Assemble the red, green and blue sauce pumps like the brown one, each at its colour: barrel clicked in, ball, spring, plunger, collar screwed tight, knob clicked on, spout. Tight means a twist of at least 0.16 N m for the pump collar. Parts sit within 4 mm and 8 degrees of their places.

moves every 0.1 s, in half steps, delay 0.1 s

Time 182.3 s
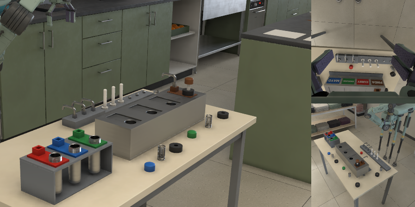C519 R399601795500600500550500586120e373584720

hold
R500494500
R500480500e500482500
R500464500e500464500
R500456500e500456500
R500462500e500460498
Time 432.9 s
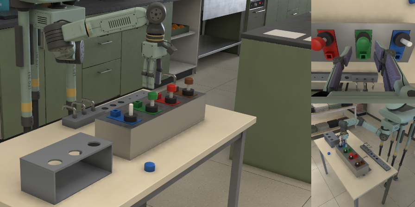C519 R499630697500600500445501417050e413596707

hold
hold
B500499500
B500496500
R500500498 B500493500
R500500498 B500489500
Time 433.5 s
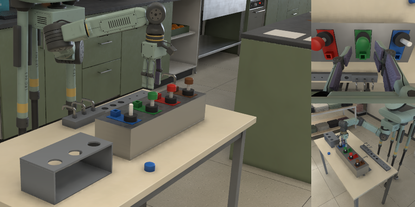C519 R499630696500600500445500417050e413596706

B500484500
B500480500
B500476500
B500473500
B500470500
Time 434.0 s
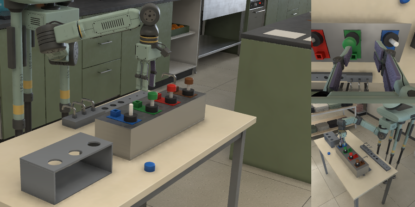C519 R493630688500600500445500417050e408596698

B500468500
B500465500
B500463500
B500460500
B500458500
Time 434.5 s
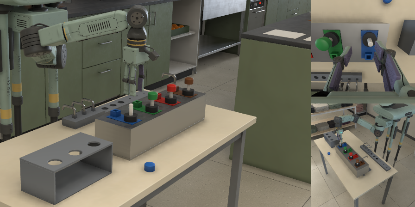C519 R483630672500600500445501417050e398596684

B500457500
B500457500
B500456500
B500456499
B500456499
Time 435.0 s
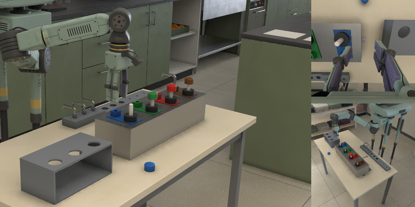C519 R470630652500600500445501417050e385596664

B500457500
B500458500
B500459500
B500460500
B501461500
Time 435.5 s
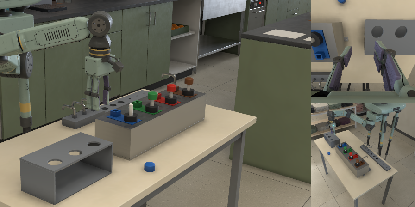C519 R457630633500600500445501417050e372596644

B501464500
B500467500
B500470500
B500472500
B500476500
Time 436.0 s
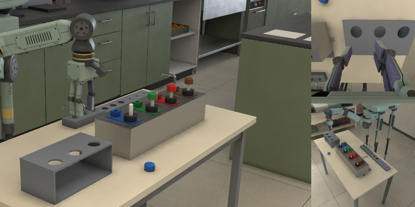C519 R447630618501600500445501417050e361596628

B500480500
B500483500
B500487500
B500491500
B500495500
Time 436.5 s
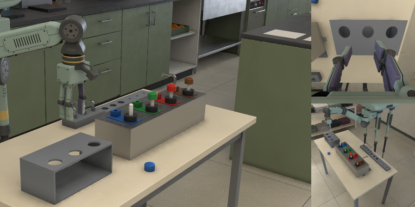C519 R441631610501600501445501417050e356596620

hold
hold
hold
R518500507
R537502516500500500504
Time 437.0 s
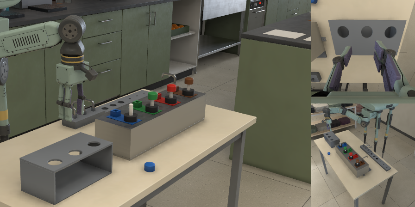C519 R441630609500600500444501417050e355596619

R560518527
R578538534
R586550537
R586550537
R586548537
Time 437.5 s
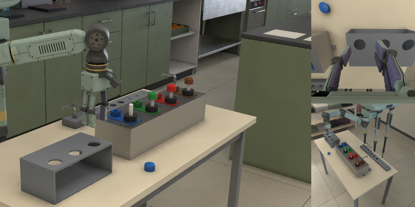C519 R460639617500600501445501417054e370598620

R584550535
R584550537
R586550537
R586550537
R582554535
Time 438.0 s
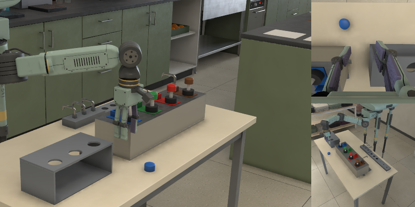C519 R483652628500600501445500417054e392605626

R574562532
R564568526
R543564518
R521550509
R506528500
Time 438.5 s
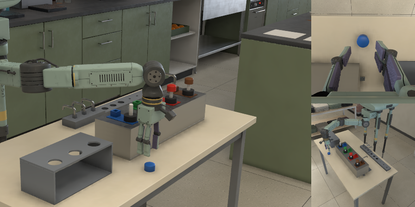C519 R499668635500600501445500417054e409613635

hold
R500500500
hold
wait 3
R500498498
hold
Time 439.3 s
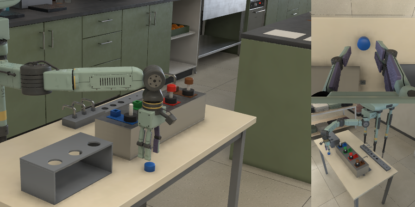C519 R499670635500600500445501417054e409615635

hold
hold
R500514500
R500530500498500502500
R500540500
R500542502
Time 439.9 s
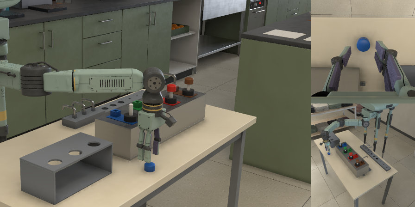C519 R499673635500600500445500417054e409616635

R498538500
R500532500
R500518500
hold
hold
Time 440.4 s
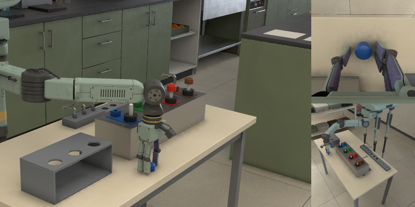C519 R499682635499600500445499417054e409620634

R500500500500500500460
R500500500500500500460
R500500500500500500460
R500500500500500500460
R500500500500500500460
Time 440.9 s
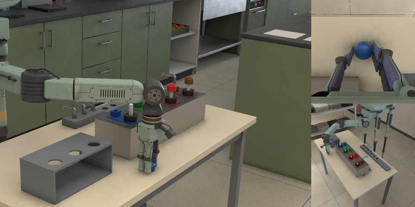C519 R499682635500600500444499417038e409620634

R500500500500500500465
hold
hold
hold
hold
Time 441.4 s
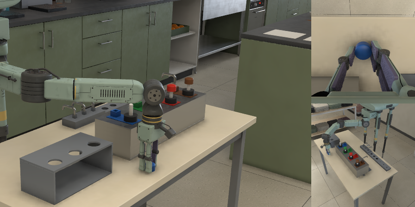C519 R499682635500600500444499417034e409620634

hold
hold
R500474500
R500446502
R496416506
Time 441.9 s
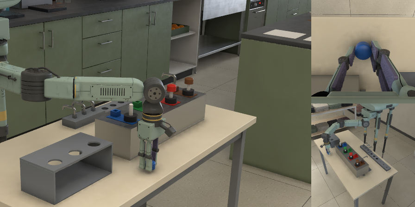C519 R499679635500600500444499417033e409620634

R493398514
R487394525
R482394537
R475408550
R469416562
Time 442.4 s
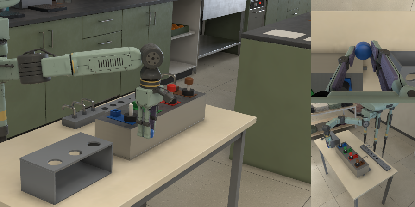C519 R496652641500600499445499417033e407606636

R462430574
R457440583
R455452587e480476497
R455462587
R466490568
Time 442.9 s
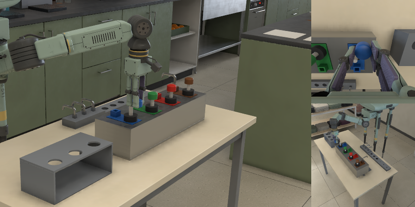C519 R485635662500600499445499417033e402596636

R477512545
R489518523
R498508506502500500500
hold
hold
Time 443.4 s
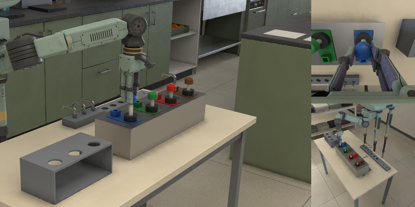C519 R481637671500600500445500417033e400595635

R502506496
R502514496
R502520498
R500522500
R500522500
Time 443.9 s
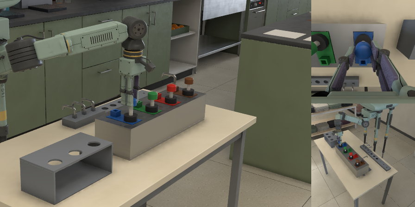C519 R481640670500600500445500417033e400596634

R500524500
R500528500
R500534500
R500534498
R500532498
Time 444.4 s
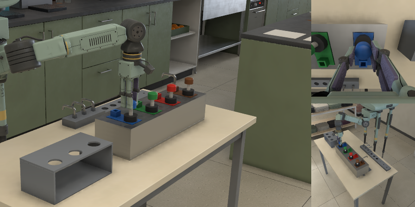C519 R481641670501600499445500417033e400597634

R502520498
R502508498
R500504500
hold
hold
